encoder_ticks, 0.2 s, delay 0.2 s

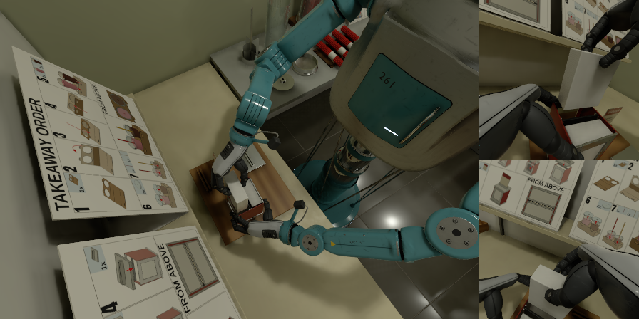R joints 43 21 -39 96 27 -74 60, 562 -91 253, 7 41 -91, 99 -16 0, 31, tips 15 22 124, 21 67 125, 4 68 125. L joints 63 13 -104 52 13 12 125, 545 -45 124, -15 -80 -58, -98 18 0, 96, tips 15 11 123, 22 -103 125, 4 -97 125. Torso joints 455. Base. Camera 671 111 883, -24 -37 -90, -81 58 -2
2536,2291,1600,3141,2350,1211,2726,31,15,22,124,21,67,125,4,68,125,2761,2200,868,2634,2195,2187,3472,96,15,11,123,22,-103,125,4,-97,125,455,0,0,2048

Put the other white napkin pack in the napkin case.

2524,2295,1609,3142,2359,1230,2725,16,16,36,121,20,56,122,4,63,124,2762,2198,866,2634,2196,2185,3475,81,15,-3,126,20,-95,128,4,-92,125,455,0,0,2048
